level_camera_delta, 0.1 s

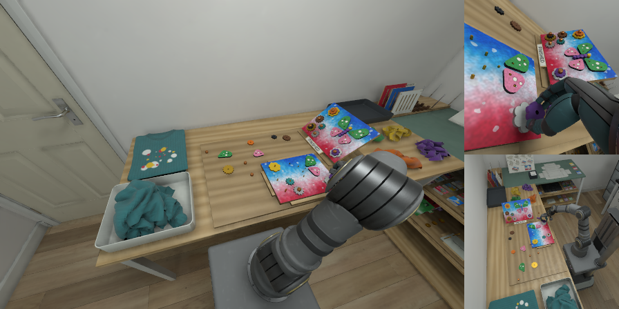R 441 549 395, 0 100 0, 38 0 93, 29, tips 12 17 104, 18 59 105, 3 59 105. Base. Camera 622, 0 72 69, 100 0 0

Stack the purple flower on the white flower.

R499506501500500500485t501519495i499488497m501494498 B500500500
